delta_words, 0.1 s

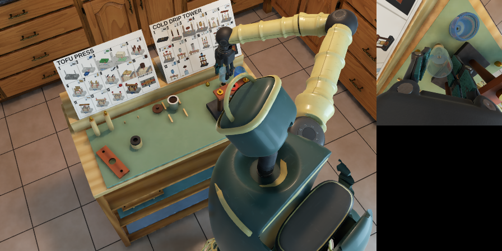R 89 1488 1287, -1 100 -1, 76 0 -65, 49. Base. Camera 1627, -5 83 55, 100 6 0

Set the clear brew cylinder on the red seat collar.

R right 3 up 41 near 10 ccw 2 close 8 B500500500
